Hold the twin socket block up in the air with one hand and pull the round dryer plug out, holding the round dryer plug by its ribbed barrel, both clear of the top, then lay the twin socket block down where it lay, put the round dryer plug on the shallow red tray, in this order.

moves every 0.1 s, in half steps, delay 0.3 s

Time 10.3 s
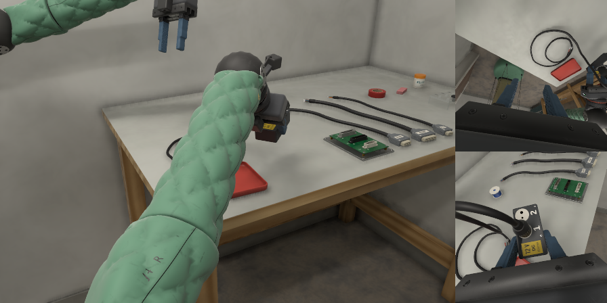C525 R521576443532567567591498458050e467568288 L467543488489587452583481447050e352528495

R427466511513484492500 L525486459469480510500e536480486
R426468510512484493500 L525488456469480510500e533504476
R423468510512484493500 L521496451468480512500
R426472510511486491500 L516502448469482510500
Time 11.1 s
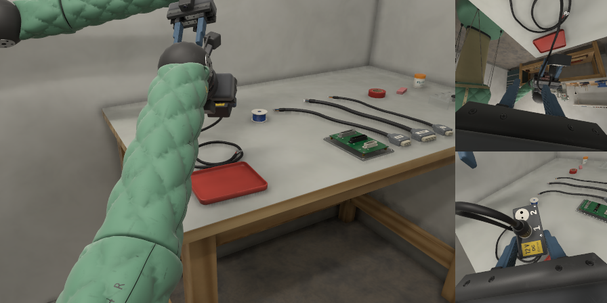C525 R493564448523552582597491478050e463572283 L478539470495556417597481482044e357529491

R482490502 L500504483
L499498494497498501500
R497496501502500501500
hold
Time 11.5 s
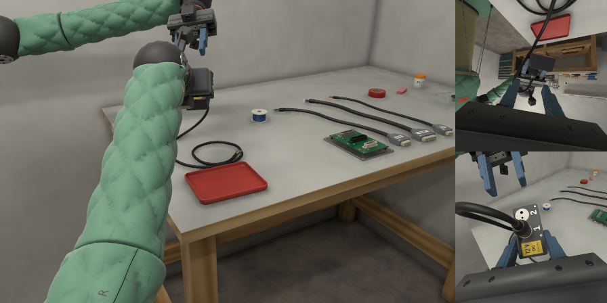C525 R483561449519547586598488485050e462574282 L479542462500544410599485492044e355536489

hold
hold
L496496499
L494496498
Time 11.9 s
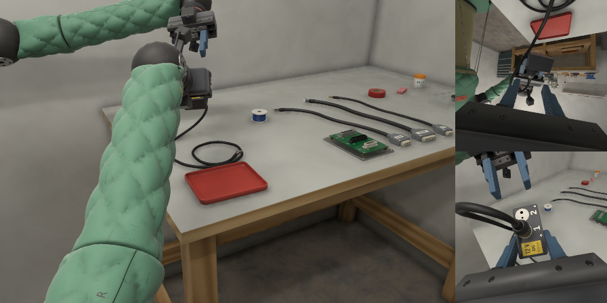C525 R483561449518546587598489485050e462574282 L480542462500544410599485493044e355536489

hold
L496496499
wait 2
L499500494502504501500
L501504488502508504495
L505510482503514507500
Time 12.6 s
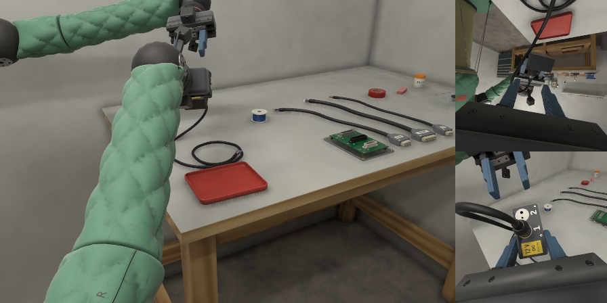C525 R483561449518546587598489485050e462574282 L479542462500544410599485493044e355536489

R497496498 L506516477505520511493
L505522467505522511500e567474461
L501526460503520509500e556472468
L495524458503514507500e536478479
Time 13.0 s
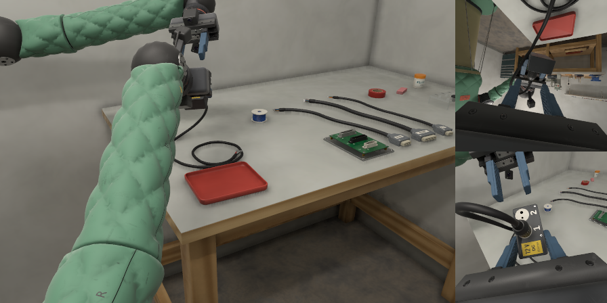C525 R483561449519546587598489485050e462574282 L480544459489545412598490483037e362534485

L490516462e519496486
R494496501 L486516467e508510488
L490512476
L493506486
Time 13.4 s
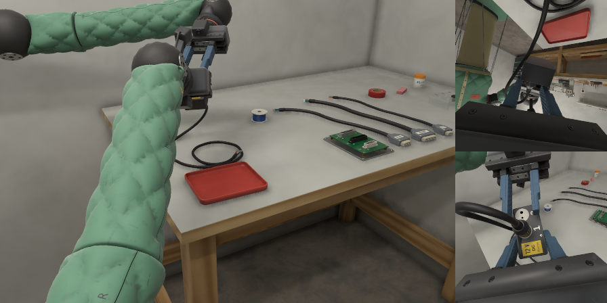C525 R483561449518546587598489485050e462574282 L481549451478546414596495472037e366531483

hold
L497496498
L498496499500500500463
hold
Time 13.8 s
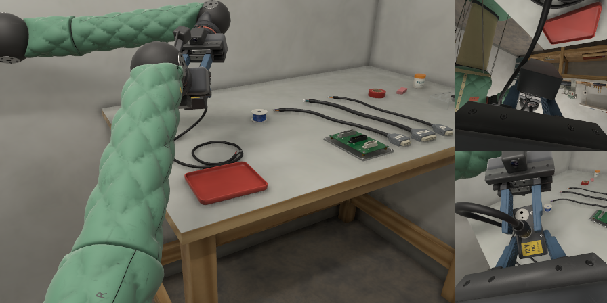C525 R483561449519546587598489485050e462574282 L479552447478546414596495472037e364533483

hold
hold
hold
hold
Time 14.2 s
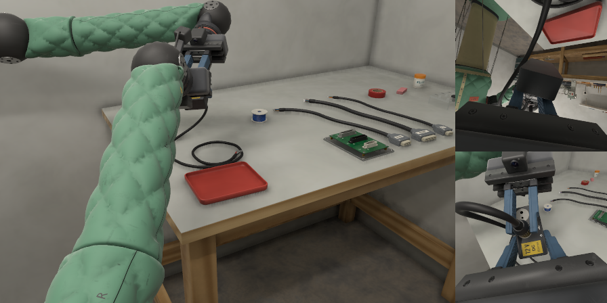C525 R483561449519546587598489485050e462574282 L479552446477546414596496472024e365533483

L495490497
L493482493
L493474488
L491468484
L491464482
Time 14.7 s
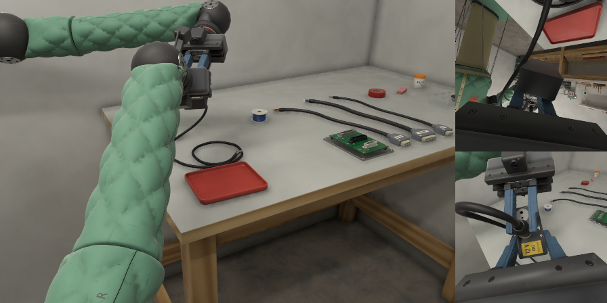C525 R483560449518546587598489485050e462574282 L479551446478547414596496473024e364533484

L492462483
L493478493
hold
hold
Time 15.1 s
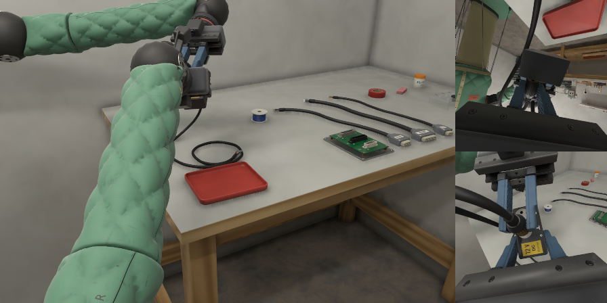C525 R483561449518546587598489485050e462574282 L478546443478546414596495473023e364532485

hold
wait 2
R505504489497502501500 L497496501501500498500
R516516477495506504500 L497494501502502497500
R532528464493512507500 L495488507506506495500
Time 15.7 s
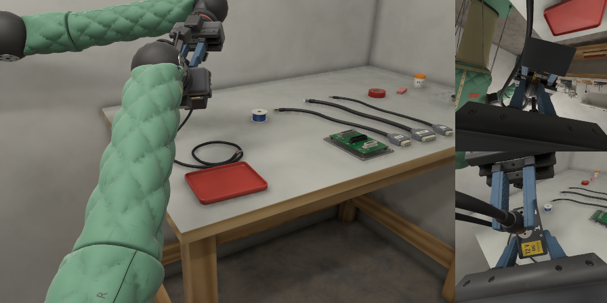C525 R483561449518546587598489485050e462574282 L478545443478546414596495472023e363532485

R545536458490516508500 L494484513510512490500
R553536461487516508500 L490486522515518486500e523452501
R557532469487516508500 L487496530518522484500e519438508
R557524481487516508500 L480508540521522480500e509436516
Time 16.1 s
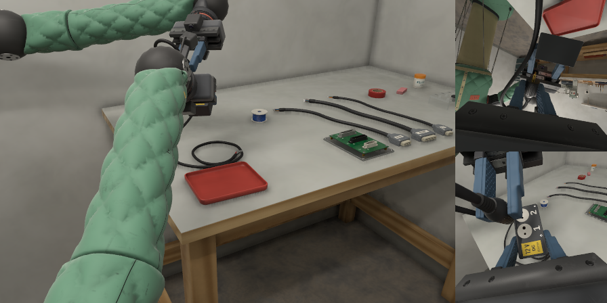C525 R488565444522551583598492480050e461574277 L478544444476549416595493469023e364530485

R552518487488516507500 L477524545521522480500e503448514
R551516493488516507500 L472538551521524480500e496470509
R553516497490516508500 L471548550521524480500e495488507
R562516501489516509500 L468558554521524480500
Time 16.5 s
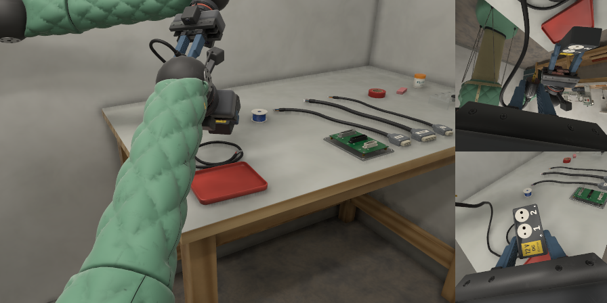C525 R501572438527560575595495469050e463572277 L475545451472563428588486454023e363518491

R565520503487518508500 L471556550520522482500
R576528509483522510500 L475550544516518484500
R580536514482524512500 L483534529512512489500
R574544512482524512500 L489518517507506493500
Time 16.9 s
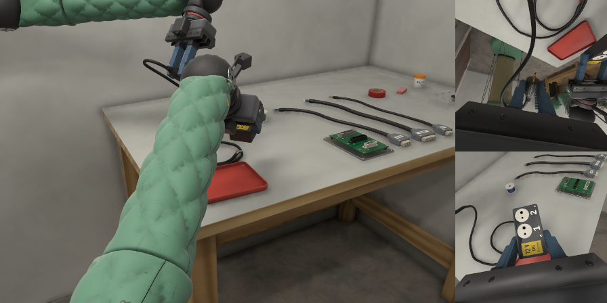C525 R514577437532568567591499458050e465570283 L470556462470577443576483437023e357516495

R562548508483524510500
R541540504487518508500
R523530499492512504500
R509512497496506502500 L498494496
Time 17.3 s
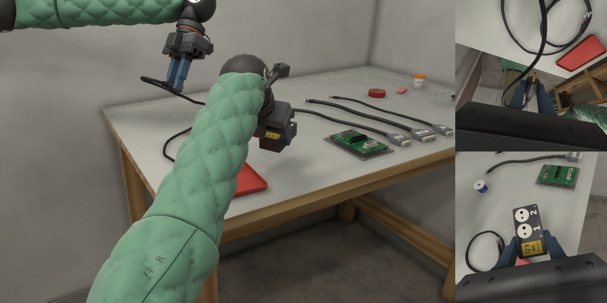C525 R530586439535578552583500444050e467568296 L467563467472583451569482430023e354517496

hold
R498494499
R497496501
L497498501
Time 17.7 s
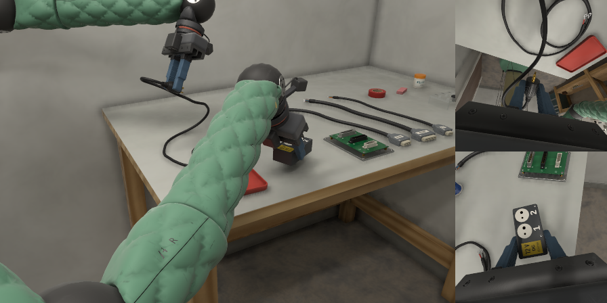C525 R535592440535582545578500438050e467567299 L467563467472583451569482430023e354517496

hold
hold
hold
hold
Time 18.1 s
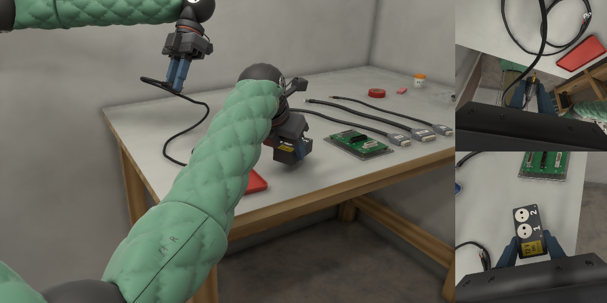C525 R535592440536582545578500438050e467567300 L467563467472583451569482430023e354517496

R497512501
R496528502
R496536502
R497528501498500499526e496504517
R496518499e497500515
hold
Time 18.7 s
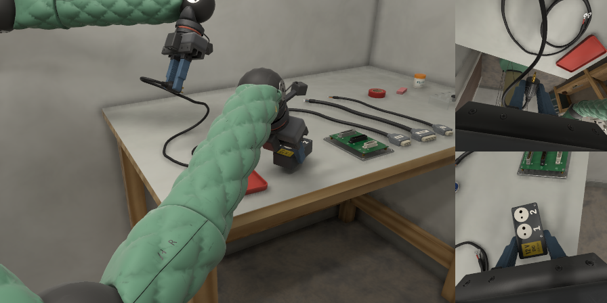C525 R535596440536582545578500438050e465569300 L467563467472583451569482430023e354517496

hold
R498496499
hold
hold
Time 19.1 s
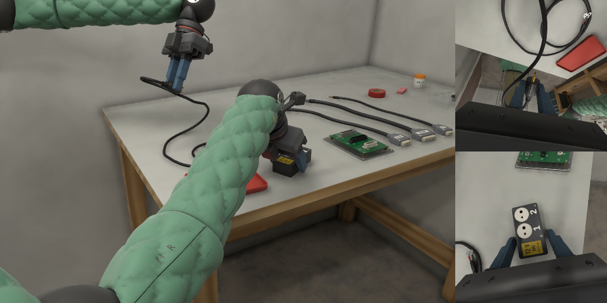C525 R535600440536582544578499438076e465569300 L467563467472583451569482430023e354517496

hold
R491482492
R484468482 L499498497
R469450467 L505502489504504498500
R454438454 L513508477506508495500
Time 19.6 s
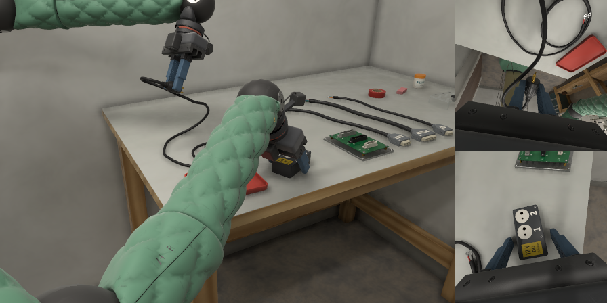C525 R534599439536582544578499438076e465569299 L467563467472583451569482430023e354517496

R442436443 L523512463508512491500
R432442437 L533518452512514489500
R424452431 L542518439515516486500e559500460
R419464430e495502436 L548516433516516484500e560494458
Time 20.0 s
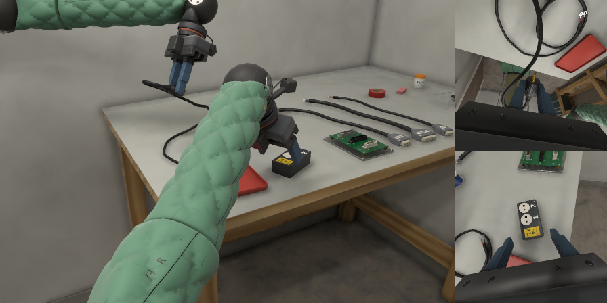C525 R526588431536582544578499438076e466569289 L470565463473585455565482426023e358517494

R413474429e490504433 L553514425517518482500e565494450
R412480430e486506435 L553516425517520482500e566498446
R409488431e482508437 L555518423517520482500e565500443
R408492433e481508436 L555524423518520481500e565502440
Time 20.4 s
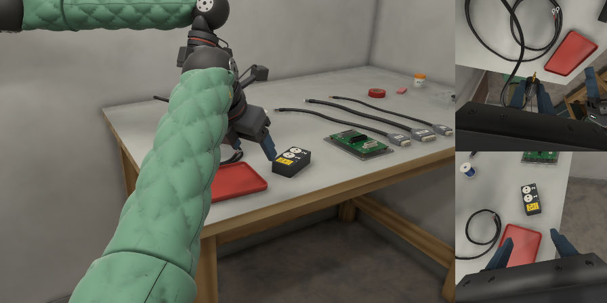C525 R509580416536582544578499438076e465569272 L481570449478592469554485417023e367516488

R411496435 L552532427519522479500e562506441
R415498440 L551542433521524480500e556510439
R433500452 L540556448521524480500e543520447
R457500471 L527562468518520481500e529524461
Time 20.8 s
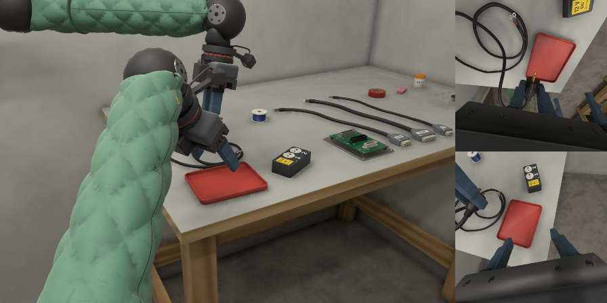C525 R490578401536582544578499438076e460570257 L493575433486598484538490408023e378515478

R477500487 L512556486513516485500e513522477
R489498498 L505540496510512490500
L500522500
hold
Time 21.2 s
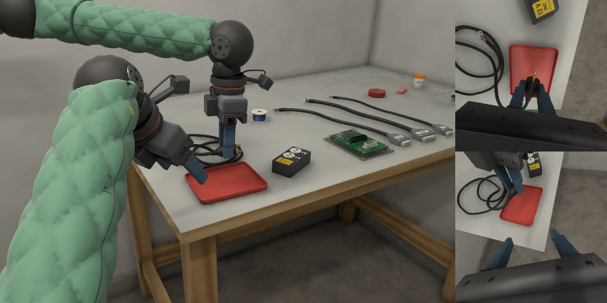C525 R481579394536582544578499438076e458570250 L500588424498600498523499403023e383518472

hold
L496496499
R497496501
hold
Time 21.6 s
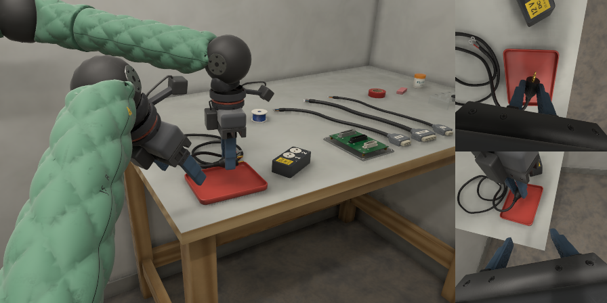C525 R481579394536582544578499438076e458570250 L500591424500600500520500402023e383519471

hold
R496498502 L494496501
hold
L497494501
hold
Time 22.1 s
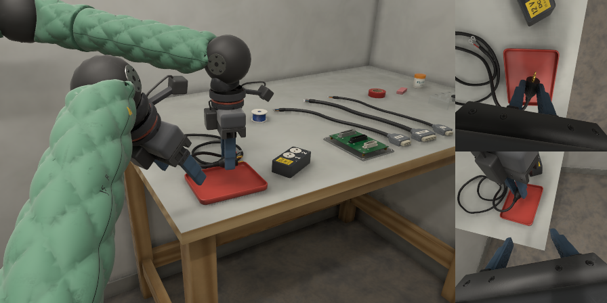C525 R481579394536582544578499438076e458570250 L500591424500600500521500402023e383519471

hold
hold
L497508501
L498522499
L498534499
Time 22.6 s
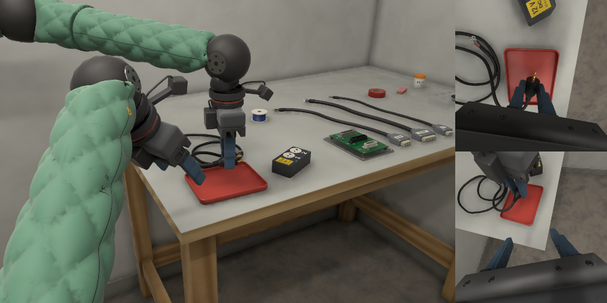C525 R480579394536582544578499438076e458570250 L500591424500600500521500402023e383519471

R497496501 L498536499499500497500
L497530501
L497522501500500500515
L496510499500500500500
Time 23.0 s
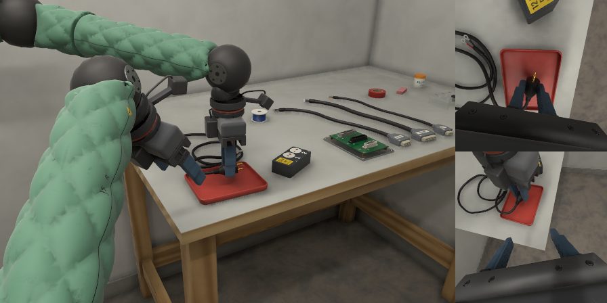C525 R481579394536582544578499438076e458570250 L500598424500600500521500402023e383523470

hold
hold
hold
hold
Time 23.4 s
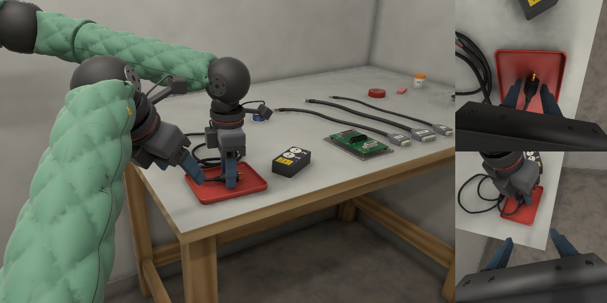C525 R480579394536582544578499438076e458570250 L500601424500600500521500402038e382525469

hold
hold
L498496499
hold
L498496499
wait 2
L497480501
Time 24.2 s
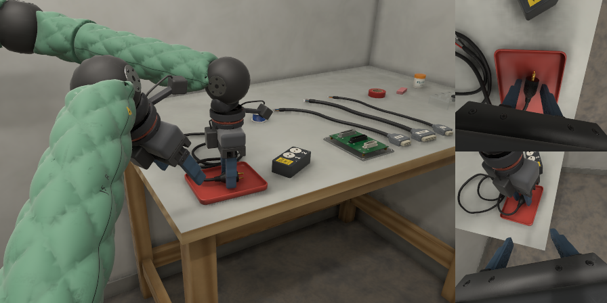C525 R480579394536582544578499438076e458570250 L500601424500600500521500402038e383525469

L497460501e514482493
L497434501e513468499
L497416501e512464501
L497406501e512462501
L496410499e513464499
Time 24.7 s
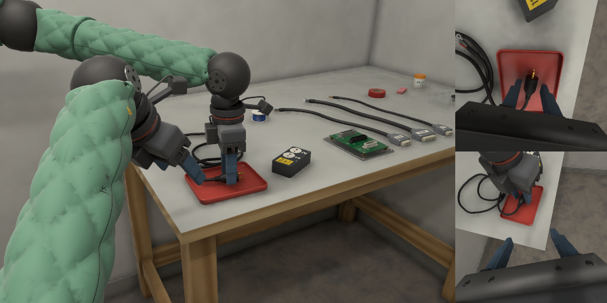C525 R480579394536582544578499438076e458570250 L500594424500600500521500402038e383521471

L497426498
L497450501
L497474501
L497488501
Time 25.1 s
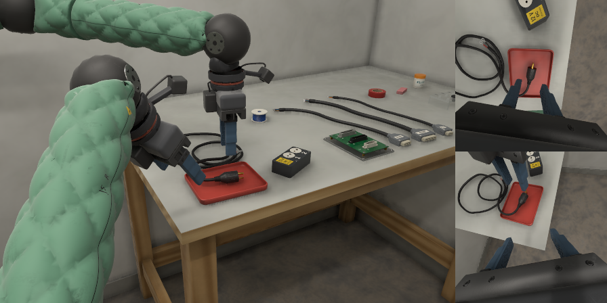C525 R480579394536582544578499438076e458570250 L500578424500600500521500402038e383512474

hold
L497496501
hold
hold
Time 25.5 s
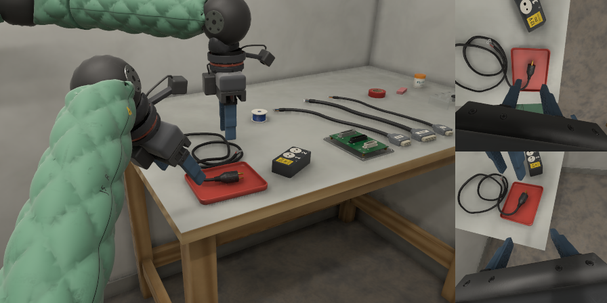C525 R480579394536582544578499438076e458570250 L500573424500600500521500402038e383511474

hold
hold
hold
hold
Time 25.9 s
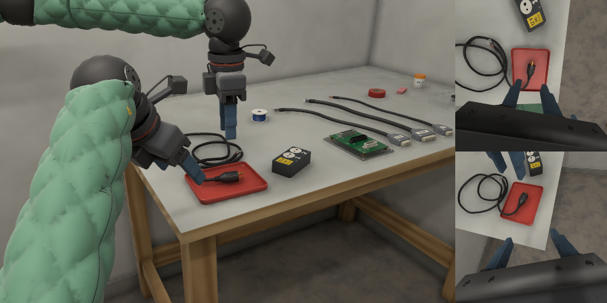C525 R480579394536582544578499438076e458570250 L500573424500600500521500402038e383511474

hold
hold
hold
hold
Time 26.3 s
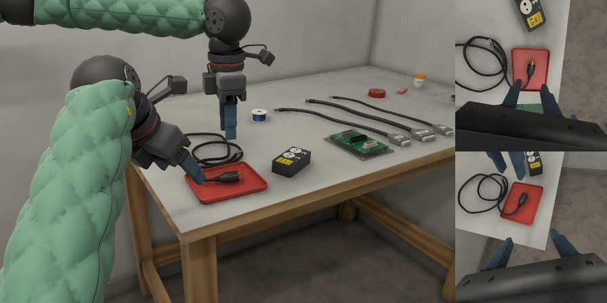C525 R480579394536582544578499438076e458570250 L500573424500600500521500402038e383511474

done
